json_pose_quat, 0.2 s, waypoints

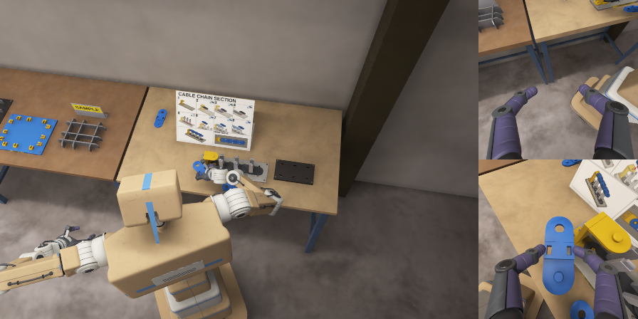R 430 -240 105, 64 24 -73, 36 -93 1, 43, tips 0 -28 145, 0 31 146. L 279 362 190, 48 -50 -72, -72 -70 0, 68, tips 0 43 146, 0 -42 147. Base. Camera -540 -95 1895, 47 -17 -87, -36 -93 -1
{"right": {"position": [0.430, -0.240, 0.105], "rotation": [0.060, -0.914, -0.173, -0.362], "gripper": 0.043, "thumb": [0.000, -0.028, 0.145], "index": [0.000, 0.031, 0.146]}, "left": {"position": [0.279, 0.362, 0.190], "rotation": [0.146, 0.856, -0.360, 0.342], "gripper": 0.068, "thumb": [0.000, 0.043, 0.146], "index": [0.000, -0.042, 0.147]}, "base": [0.000, 0.000, 0.000]}

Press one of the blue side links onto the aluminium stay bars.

{"right": {"position": [0.421, -0.265, 0.121], "rotation": [0.096, -0.897, -0.250, -0.351], "gripper": 0.028, "thumb": [0.000, 0.005, 0.130], "index": [0.000, -0.018, 0.121]}, "left": {"position": [0.279, 0.363, 0.190], "gripper": 0.069, "index": [0.000, -0.043, 0.146]}}
